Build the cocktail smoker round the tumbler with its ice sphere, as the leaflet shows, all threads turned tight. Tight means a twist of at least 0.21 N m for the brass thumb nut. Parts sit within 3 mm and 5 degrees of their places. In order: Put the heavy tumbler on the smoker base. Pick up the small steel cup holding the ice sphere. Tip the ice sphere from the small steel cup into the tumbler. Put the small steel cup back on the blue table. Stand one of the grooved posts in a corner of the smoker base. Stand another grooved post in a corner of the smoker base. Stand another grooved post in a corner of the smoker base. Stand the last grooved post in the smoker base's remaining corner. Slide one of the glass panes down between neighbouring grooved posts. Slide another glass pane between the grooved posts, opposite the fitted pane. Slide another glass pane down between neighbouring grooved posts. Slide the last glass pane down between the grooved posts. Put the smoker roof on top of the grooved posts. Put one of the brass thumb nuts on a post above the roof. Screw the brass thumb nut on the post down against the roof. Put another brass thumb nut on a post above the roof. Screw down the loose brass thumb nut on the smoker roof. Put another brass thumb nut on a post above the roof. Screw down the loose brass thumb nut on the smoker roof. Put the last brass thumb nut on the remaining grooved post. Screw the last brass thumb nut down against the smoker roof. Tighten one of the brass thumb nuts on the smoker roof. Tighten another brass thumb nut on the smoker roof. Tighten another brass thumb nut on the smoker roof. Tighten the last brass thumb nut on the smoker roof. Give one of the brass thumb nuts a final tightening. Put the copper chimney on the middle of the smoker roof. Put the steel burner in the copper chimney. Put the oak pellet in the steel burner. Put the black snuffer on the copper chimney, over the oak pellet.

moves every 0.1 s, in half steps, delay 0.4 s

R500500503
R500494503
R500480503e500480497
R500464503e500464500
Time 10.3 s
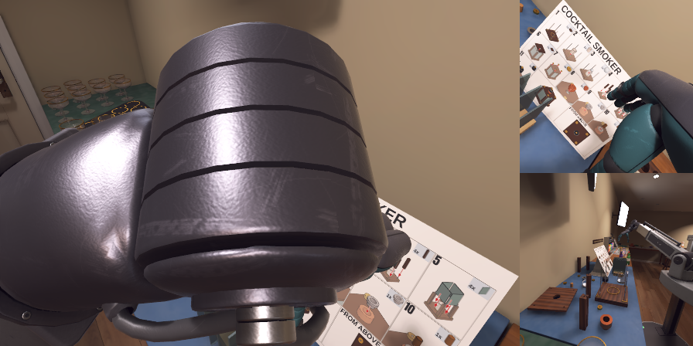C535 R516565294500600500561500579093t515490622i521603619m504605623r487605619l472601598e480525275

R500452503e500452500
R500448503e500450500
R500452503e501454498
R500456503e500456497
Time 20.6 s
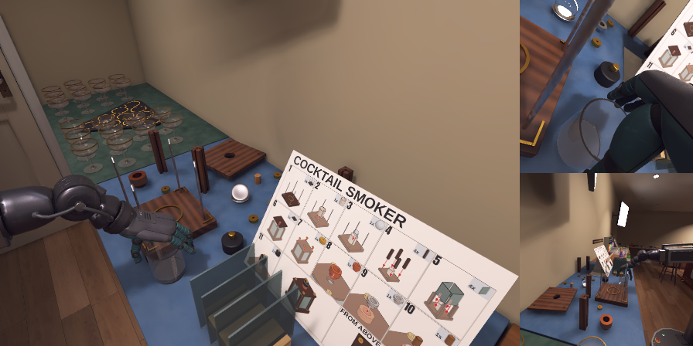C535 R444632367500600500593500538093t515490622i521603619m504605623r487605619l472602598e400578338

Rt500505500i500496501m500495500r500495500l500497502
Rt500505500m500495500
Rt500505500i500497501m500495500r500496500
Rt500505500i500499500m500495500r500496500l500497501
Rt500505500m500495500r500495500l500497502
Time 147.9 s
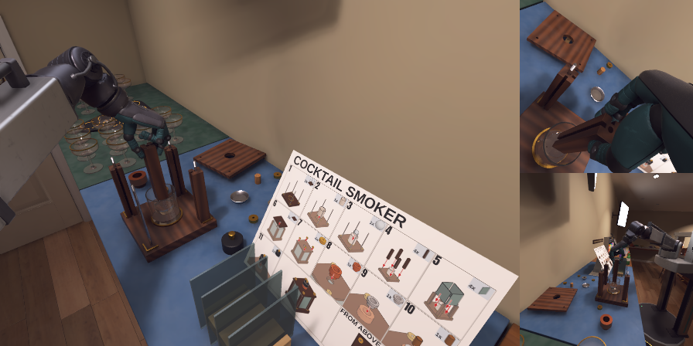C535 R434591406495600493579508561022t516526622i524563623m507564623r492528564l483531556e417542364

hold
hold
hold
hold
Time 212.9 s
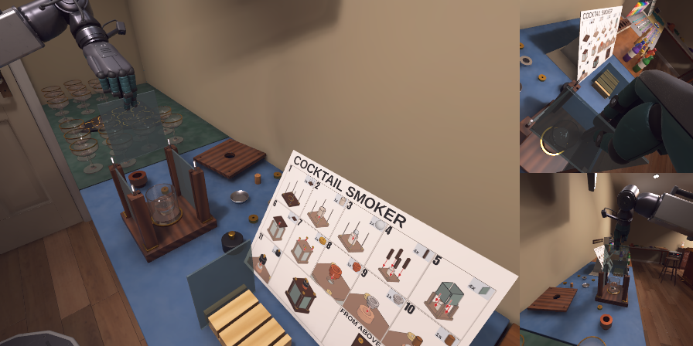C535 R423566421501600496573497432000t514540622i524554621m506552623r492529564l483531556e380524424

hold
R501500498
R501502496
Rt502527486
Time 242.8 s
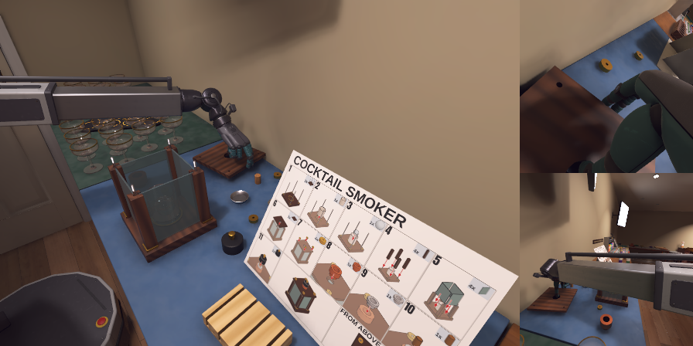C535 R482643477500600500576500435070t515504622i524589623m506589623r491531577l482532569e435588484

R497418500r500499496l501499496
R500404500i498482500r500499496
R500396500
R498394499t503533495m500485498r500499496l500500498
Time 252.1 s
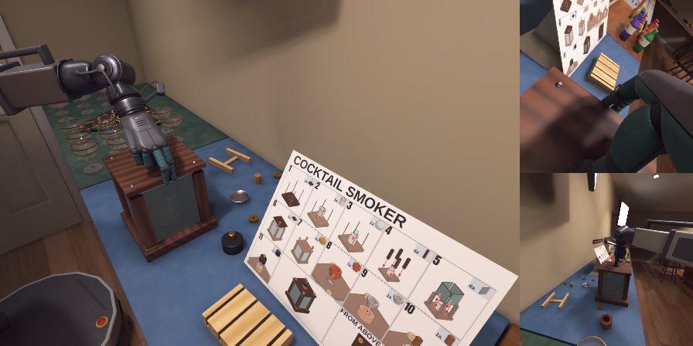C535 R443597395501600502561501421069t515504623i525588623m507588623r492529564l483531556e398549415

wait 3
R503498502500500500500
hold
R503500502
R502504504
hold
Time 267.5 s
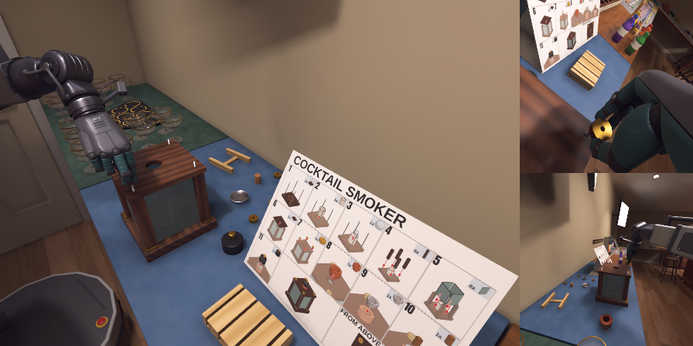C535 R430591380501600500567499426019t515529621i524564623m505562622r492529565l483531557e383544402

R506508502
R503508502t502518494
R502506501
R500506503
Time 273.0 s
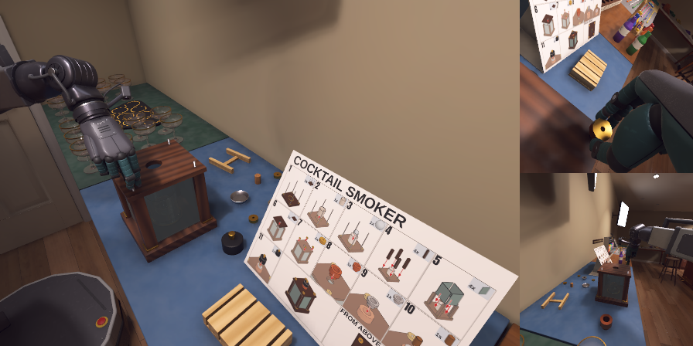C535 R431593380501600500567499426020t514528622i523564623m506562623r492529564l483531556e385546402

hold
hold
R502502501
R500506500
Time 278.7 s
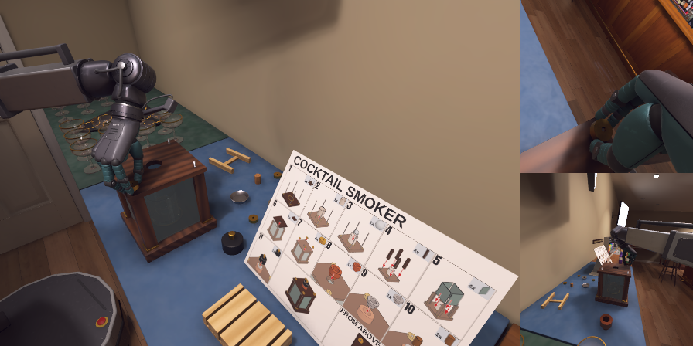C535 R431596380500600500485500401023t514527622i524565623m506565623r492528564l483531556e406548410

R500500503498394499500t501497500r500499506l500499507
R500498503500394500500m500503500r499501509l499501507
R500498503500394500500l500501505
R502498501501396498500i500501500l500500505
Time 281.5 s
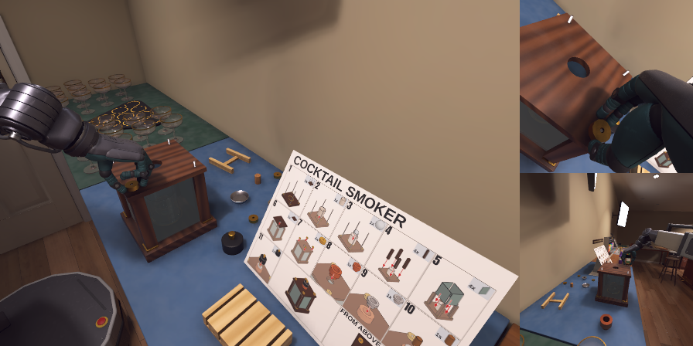C535 R431596380501600500575499567026t515526622i524567623m506566623r491531579l482532570e390548369

R500498503500610500500t502519494i499492498m500492496r500499496
R500498503500610497500m500492496r500499496l501499496
R500498503500610497500t503518494i499492498m499490496r500499496l502500496
R502496504498608499500r500499496
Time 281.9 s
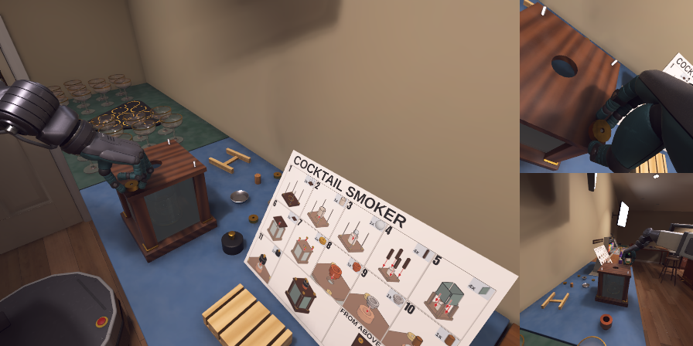C535 R431596380500600500595500531023t514527622i523566623m506564623r491531578l482532570e382548379

R502496504498610499500r500499496l501500496
R500496503498608499500t504517494r500499496l500499496
R500496503498610499500
R500496503499608502500t505517494r500499496l500500496
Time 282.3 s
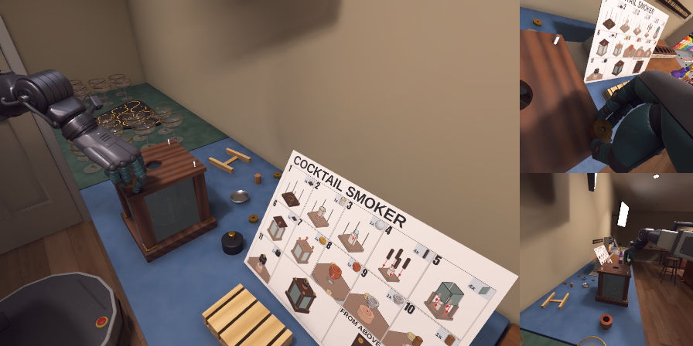C535 R431596380500600501588500452020t513529621i523564622m506563622r492530573l483531564e382549397

R500496503499610502500r500499496
R500496503500610500500
R500496503500602500500r500500496
R500494503500564503500
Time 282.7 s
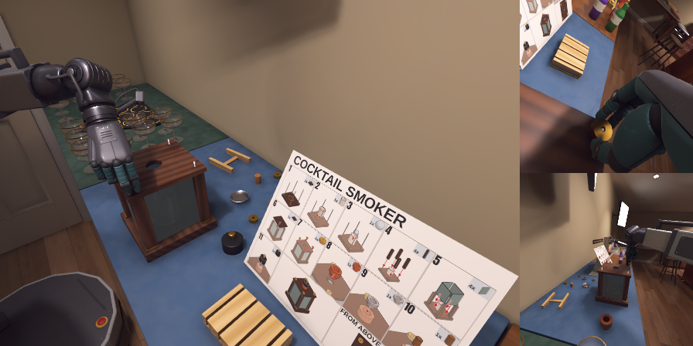C535 R431596380501600500527500404020t514529621i524564622m506563623r492529570l483531560e397548409

hold
hold
hold
R502496501500494500500t501509497i499496499m500495498
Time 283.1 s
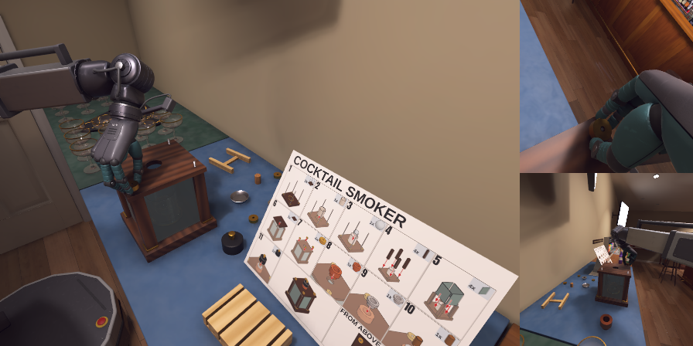C535 R431596380501600500454500411020t515529622i524564622m505563623r492528566l483531557e415548408

R502496501500482500500t499500500i500501500m500501500r500500501
R502496501500448500500t500499500r500500501
R503498502498414499500i500501500m500501500r500500499
R500498503497398500500t500500499i500501500r500500499
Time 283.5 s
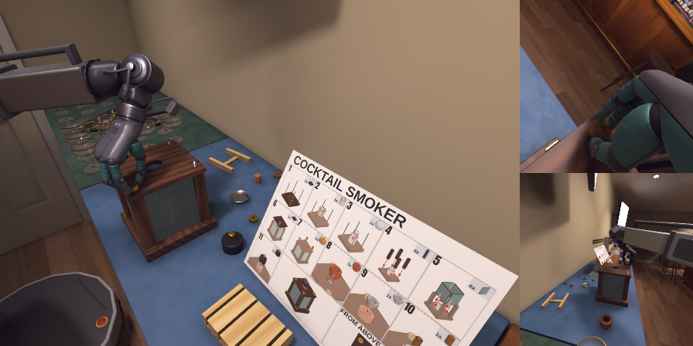C535 R431596380500600500450500413020t515529622i524565622m505563623r492528565l483531557e415548408

R500500503497396500500t500500499i500502500m500501500
R500500503498394499500t500496500i500505500m500505500r500500501
R500500503500392500500t500495500m500508499r500500503l500500502
R502500504500394500500m501506500r499502506l499500509
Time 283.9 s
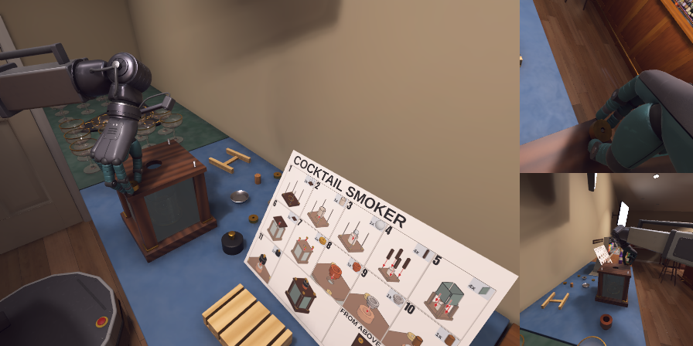C535 R431596380500600500495500400024t515526622i523566623m505565623r492528566l483531557e401548409

R502500504500396497500t500499500i500502500r499502507l499500506
R500500503500394497500l499501509
R500500503501394498500r500501503l500501505
R502500501500394500500r500501503l500501504
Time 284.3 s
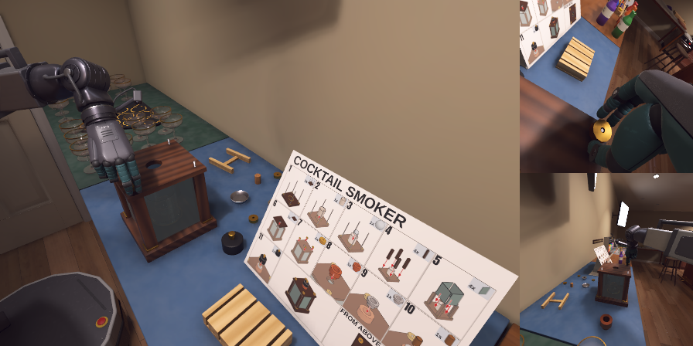C535 R431596380499600500567500426033t515523622i523570623m505571622r492528568l483531558e384548400

R502500501500394500500r500501503l500501502
R502498504503394500500l500501502
R502498504503400500500r500500502l500501502
R500500503502438501500r500500501l500500503
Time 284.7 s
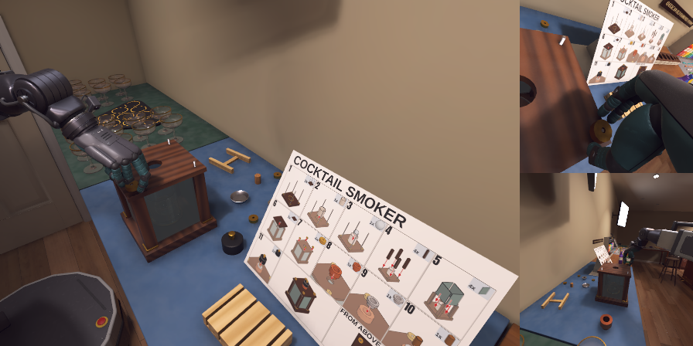C535 R431596380500600499600500496035t515522622i523572623m506572623r491530575l482532567e380548384

Rl500500501
R500500503502496501500l500500501
hold
Rt500501500i500501500m500498500
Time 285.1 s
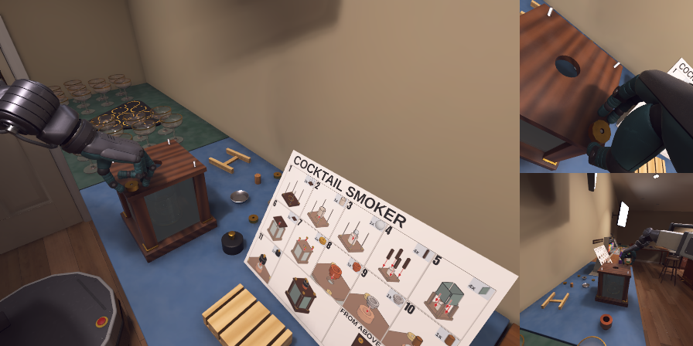C535 R432596380502600499577500563035t515523622i523572623m506572623r491531578l482533569e389548370

Rt500504500i500498500m500495500
Ri500494500m500495500
Rt500504500i500491500m500495500
Rt500499500i500498500m500495500
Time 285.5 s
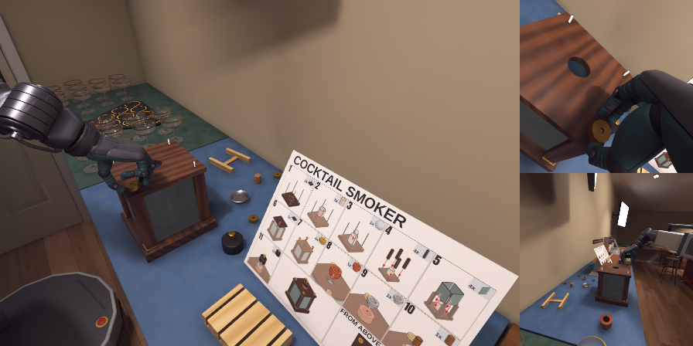C535 R431596380501600500574499567034t515523622i523572623m506572623r491531578l482532570e390548369

Ri500497500
R500500503500508500500t500503499i500501500m500499499
R500500503500546500500t500510498i500497499m500497498r500499497l501500499
R499500502500586500500t501517496i499494499m500494498r500499496l502499496
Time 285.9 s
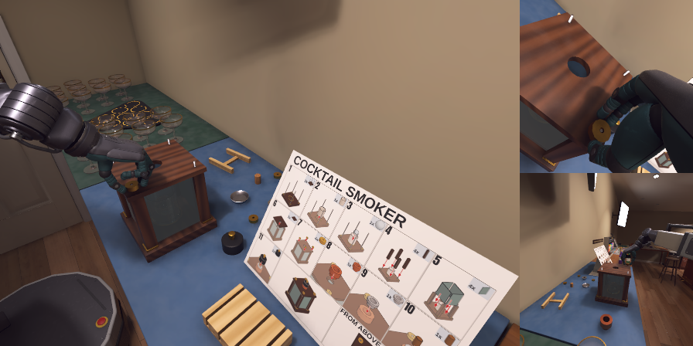C535 R431596380501600500574500567026t515525622i524566623m506566623r491531578l482532570e390548369

R498498503501604498500t502518495i499493499m500493498r500499496
R499498504501608498500i499492499m499493498r500499496l502499496
R500498503498606499500t504517495i499491498m499491497r500499496l501499496
R502498504498608499500r500499496
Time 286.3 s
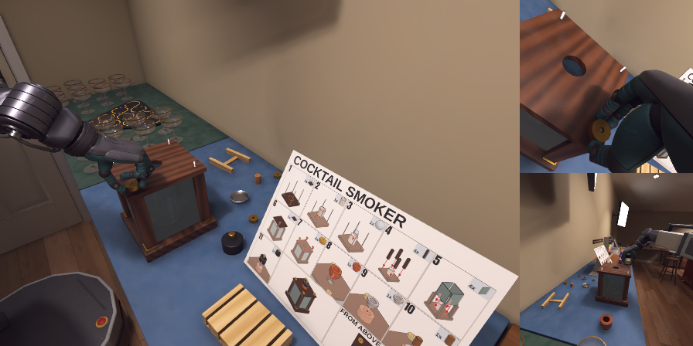C535 R431596380500600500588500548022t514527621i524565622m506563622r491531577l482532569e384548375

R502498504498608499500r500499496l501499496
R500496503498610499500r500499496l501500496
R500496503498610499500
R500496503498608499500t505517495r500499496l500500498
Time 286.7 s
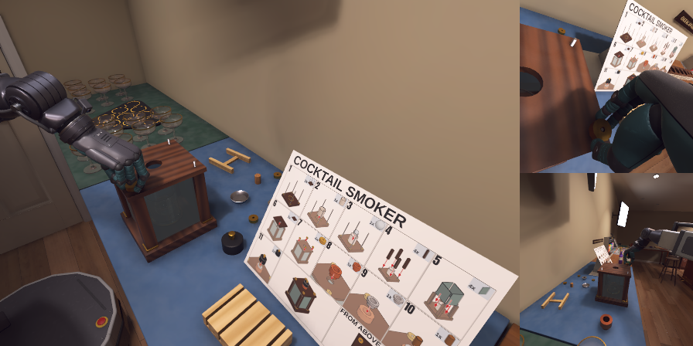C535 R431596379500600500596500471020t513528621i524564623m506563622r492530573l483531564e380549393

R500496503500608500500t505516495r500499496l500500498
R502496504500610500500
R502496504499610502500t504515495i498492498m500493497r500500497l500501499
R502496504499600502500i498493498
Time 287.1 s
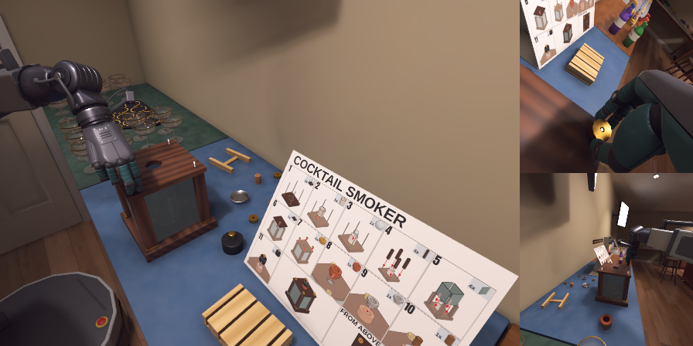C535 R431596380500600500545500411020t513528622i524564623m506563623r492529569l484531559e392548407

R502496504500564503500t503514495r500501498
R502496501500524503500t503514496r500501498
hold
Rt503516495i499491498m500492496r500500497
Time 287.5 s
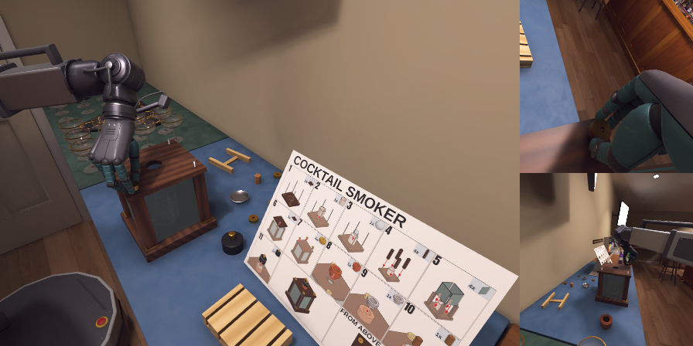C535 R431596380501600500467500406020t515528622i524564623m506563623r492528566l483531557e413548409

Rt502513496i499493498m500494497r500500498
R500496503500494500500t501504499i500498500m500498499r500500499
R500496503500482500500t500499500i500501500m500501500r500500501
R502496501500448500500
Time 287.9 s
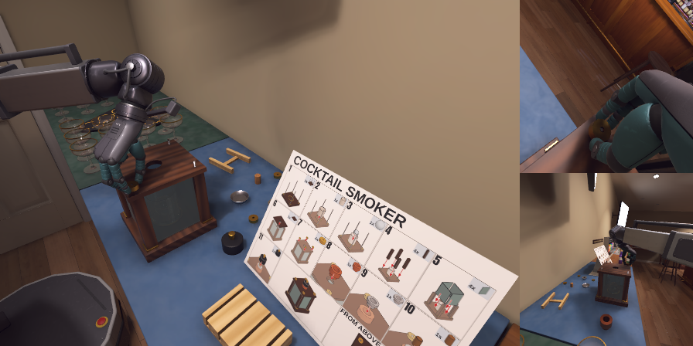C535 R431596380500600500450500413020t515528622i523564623m506563622r492529565l483531557e416548408

R503498502498414499500t500499500i500501500m500501500
R500500503498398499500m500501500
R500502503498394499500t500498500i500503500m500503500
R500502503498394499500t500496500i500505500m500508500r500500503l500500504
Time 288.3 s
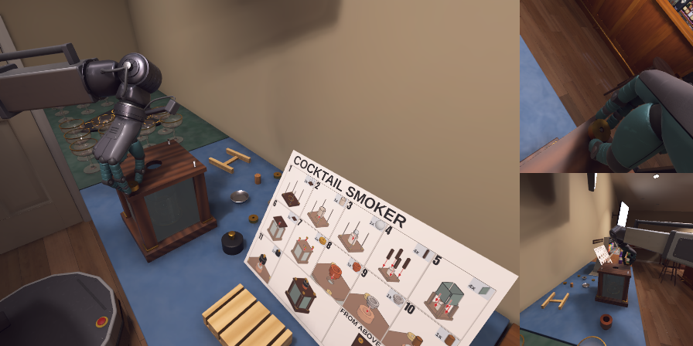C535 R431596380500600500467500406024t515526622i523565623m506564623r492528565l483531557e411547409

R500500503498394499500r499501506
R502500504500394500500t500498500i500503500m500504500l499500509
R502500504500394500500i500502500r500500505l500499507
R502500504500394497500t500501500r500500505l500501507
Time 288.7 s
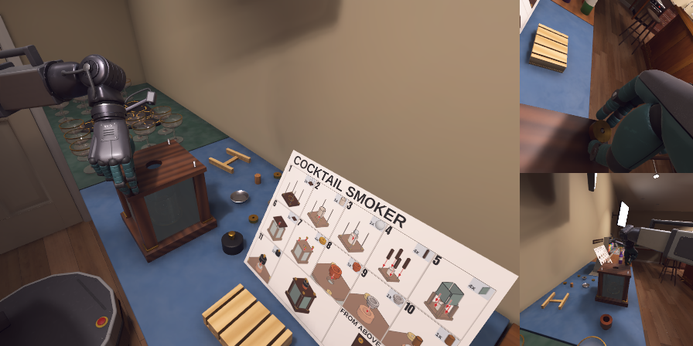C535 R431596380500600500542500409029t515524622i523568623m506568623r492528566l483531558e391548406

R500500503500394497500r500501503l500501506
R502500501500394500500r500501502l500502504
R502500501502394501500r500501502
R500500503503394500500r500501502l500501502
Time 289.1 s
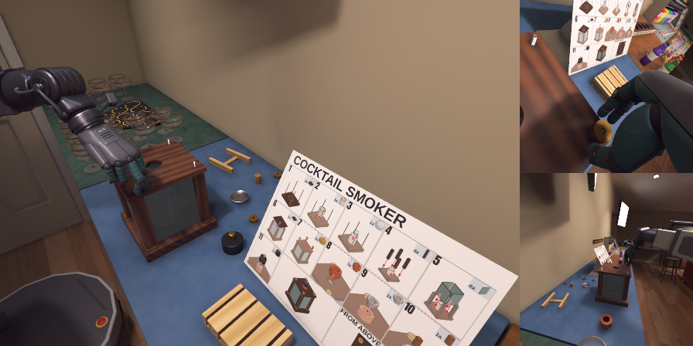C535 R431596380500600499595500467034t515522622i523572623m506572623r492529574l482531566e380548392

R500500503503400500500
R500498503503436500500
hold
hold
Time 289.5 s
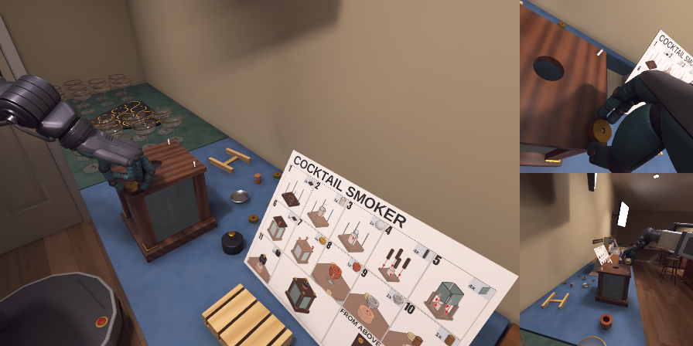C535 R431596380501600499590500544034t515523622i523572623m506572623r492530578l482532569e384548375

hold
Rt500502500i500499500m501499500
Rt500505500i500496500m501496500
Rt500505500
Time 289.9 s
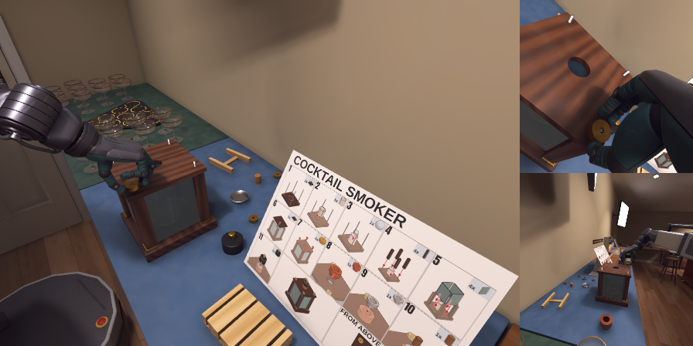C535 R431596380501600500574499567034t515523622i523572623m506572623r492531578l482532570e390548369

Rt500502500i500496500m500496500
Rt500499500i500496500m500496500
R502498504500508500500i500496500m500496500
R500500503500546500500t500504499i500501500m499500500r500500499
R499500502499586502500t501510497i500499499m499499499r500500497l501500499
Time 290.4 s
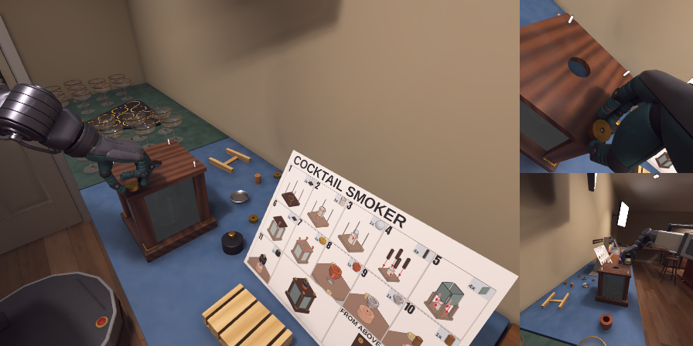C535 R431596380501600500574499567027t515526622i523568623m507568623r492531578l482532570e390548369

R498498503500604500500t502517495i499496499m499496498r500499496l501499496
R500498503500608497500t503519494i499493498m500493497r500499496l502499496
R500498503500608497500r500499496l502499496
R502496504498606499500i499493499m500494498r500499496l502500496
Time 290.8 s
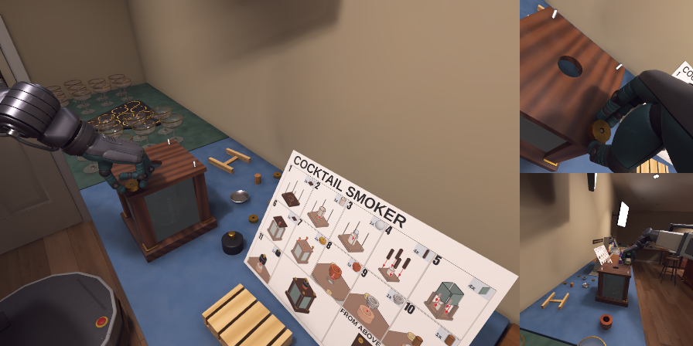C535 R431596380500600500592500539024t514527622i523566623m506566622r492531578l482532570e384548375

R502496504498608499500r500499496l501499496
R503496502498610499500r500499496l501499496
R502496501498610499500i499492498m500493498r500499496l500499496
R502496501498608499500r500499496
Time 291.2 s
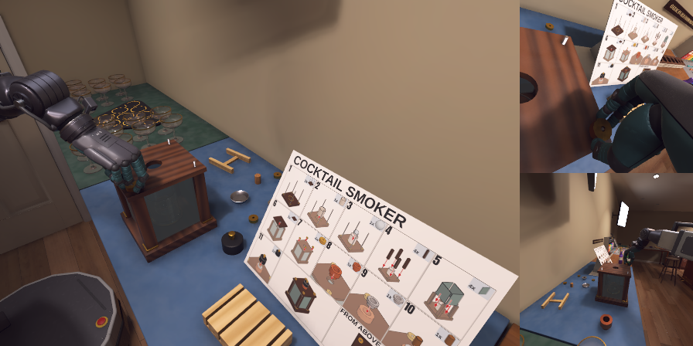C535 R431596380500600501592500462021t513529621i523565622m506564622r492530574l483531565e380549393

R502496501499608502500r500499496l500500498
R502496501499610502500r500499496l500501498
R502496501499610502500
R500496503500602500500
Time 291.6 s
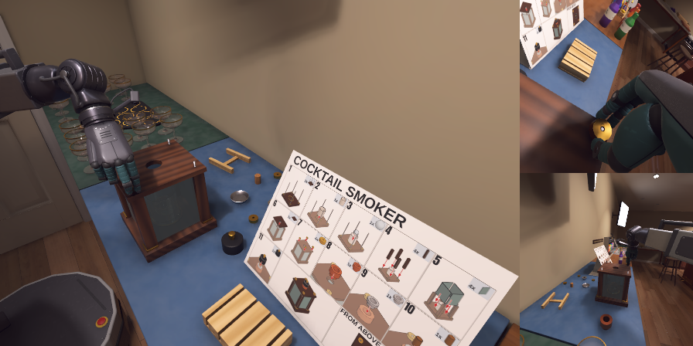C535 R431596380501600501536500407020t513529621i523565623m506564622r492529569l483530560e392548407

R502496501499564502500t505517494r500500497l501500499
R500494500500522503500
hold
R500496500
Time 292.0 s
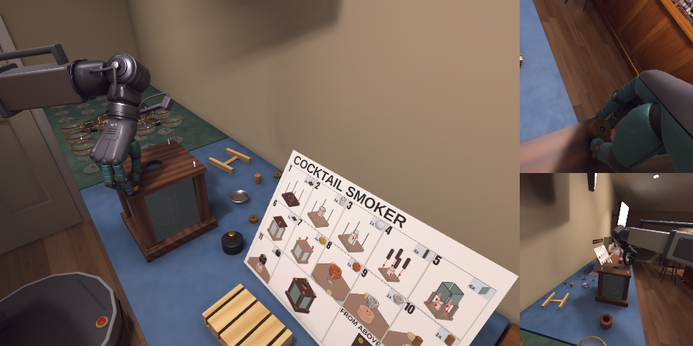C535 R431596380502600500458501409020t513529621i523565623m506564622r492528566l483531557e413548409

R500498503
hold
hold
hold
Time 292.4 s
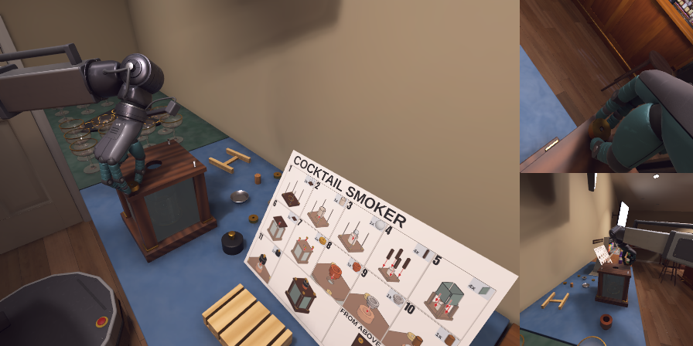C535 R430596380500600500450500413020t514529622i523565623m506564622r492528565l484531556e416548408

R500496500500494500500t503514495i499493498m500495498
R501496498500482500500t501506498i500497499m500498499r500500499
R501496498500450500500t500500499i500501500m500501500r500500501
R503496500498414499500t499500500r499500500
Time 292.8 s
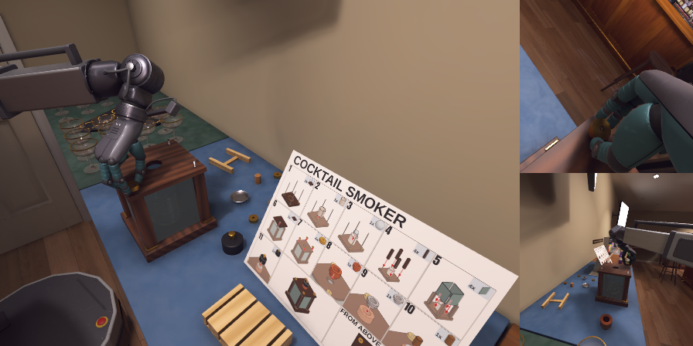C535 R430596380500600500450500413020t514529621i523565623m506564622r492528565l484531556e416548408

R500498503498396499500t500501500i500502500m500501500r500500499
R500500503497392500500t500501500i500502500m500501500r500500499
R500500503497394500500t500499500i500503500m500502500
R500500503498394499500t500496499i500504500m500504500
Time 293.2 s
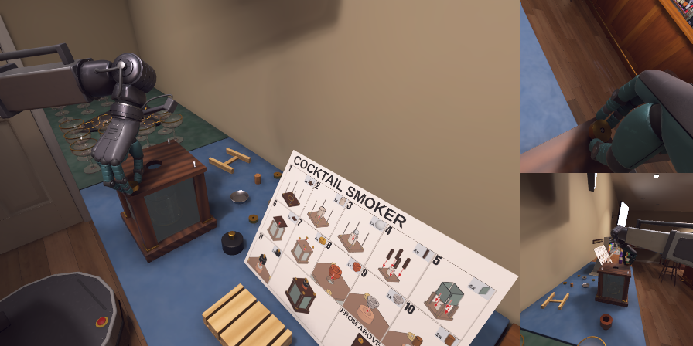C535 R431596379500600500484500401024t515527622i523566622m506565622r492528565l484531556e407548409

R500500503501394498500i500502500
R500500503501394498500t500498500i500501500m500503500r500500501l500500502
R500500503500394497500i500501500m500503500r499501505l500499505
R502500504498394499500r499501506l499501507
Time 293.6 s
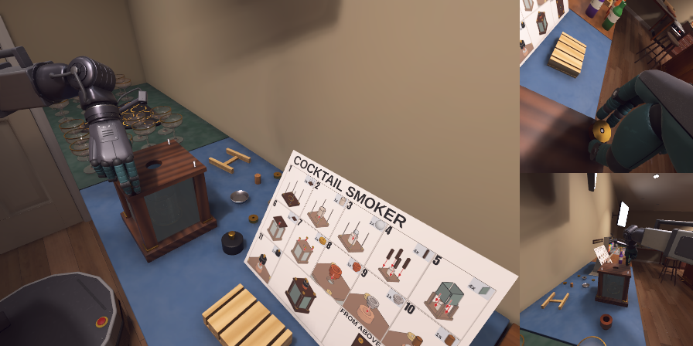C535 R431596380499600500560500420028t515525622i523569622m506567622r493528565l484531556e387548404

R502500504500394500500i500502500r499503507l500500508
R502498504501392498500r500502506l499502508
R500498503501394498500r500502505
R500498503503400500500l499501504
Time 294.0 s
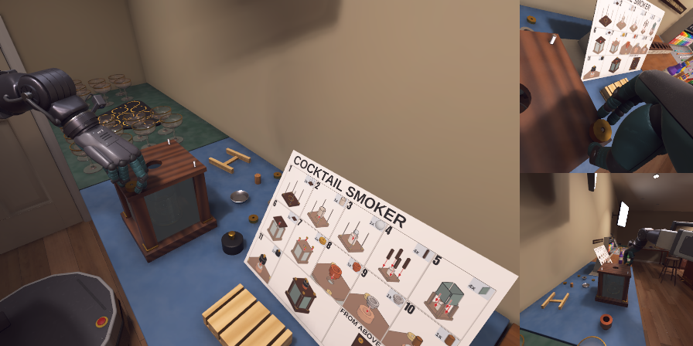C535 R431596380500600499599500486033t515523622i523570622m506571622r492528569l483530560e379548388

R502500501503436500500r500501502
R502500501l500501502
Rl500501502
hold
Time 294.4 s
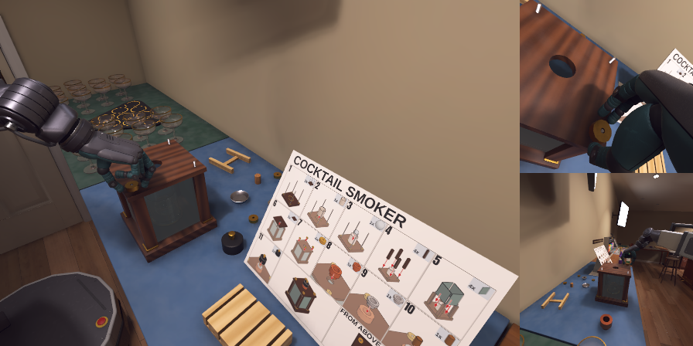C535 R431596380501600499580500559034t515523622i523572622m506571622r492531576l482532568e387548371

Rt500501500i500501500
Rt500505500i500498500m500496500
Ri500494500
R500500503t500504500i500491500
Rt500499500i500496500m500496500
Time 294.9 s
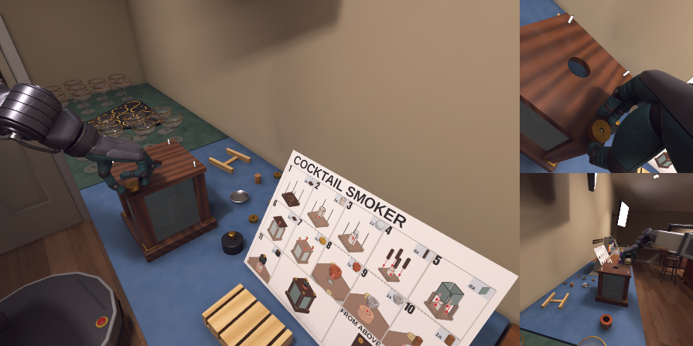C535 R431596380501600500574499567034t515523622i523572622m506571622r492531578l482533570e389548369

Ri500498500
R502500504499508502500i500502500m500497500
R500500503499544502500t501507499i500498500m500500499
R499500502500584500500t502515496i499495499m500497498r500499496l501499497
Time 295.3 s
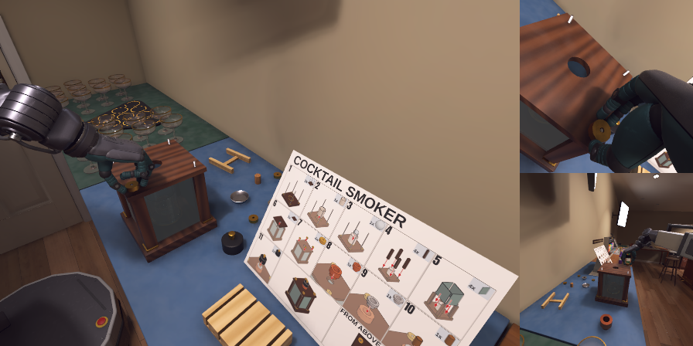C535 R431596380501600500574499567025t515526622i523565623m506567622r492531578l482533570e390548369

R498500503501604498500t502520494i499492499m500494498l502499496
R499498504500610497500i499493498r500499496
R502498504498610499500i499491498r500499496l502500496
R502498504498610499500t505517495m500494498r500499496l501499496
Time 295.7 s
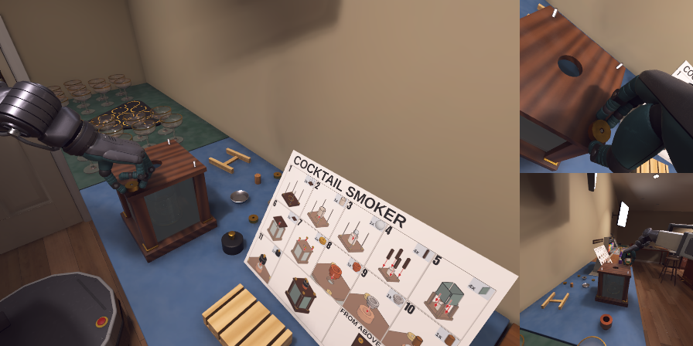C535 R431596380500600500592500540023t514527622i523565623m506565621r492531577l482532569e384548375

R500496503500608497500t506517495r500499496
R500496503498608499500r500499496l501499496
R502496501498608499500r500499496l501500496
R503496502498608499500
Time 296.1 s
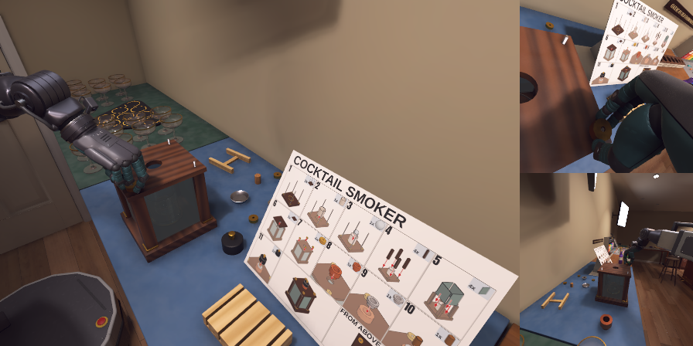C535 R431596380500600500592501461020t512529621i524564623m506564622r492530572l483531564e380549393

R502496501500610500500r500499496l500500498
R502496501499610502500r500500496l500500498
R502496501499610502500
R502496501499602502500
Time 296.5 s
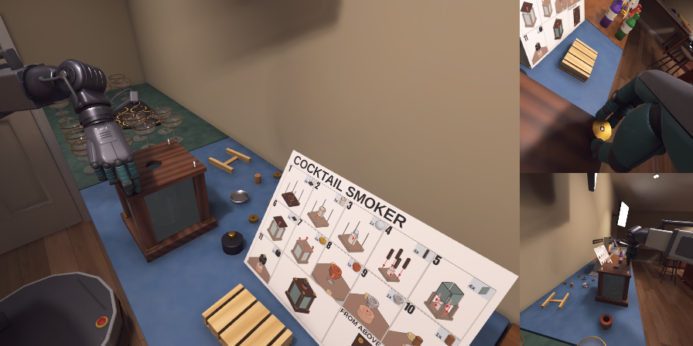C535 R431596380501600501536500407020t513529622i524565623m506563622r492529568l484531559e392548407

R502496501499564502500t505517494r499500497
hold
hold
hold
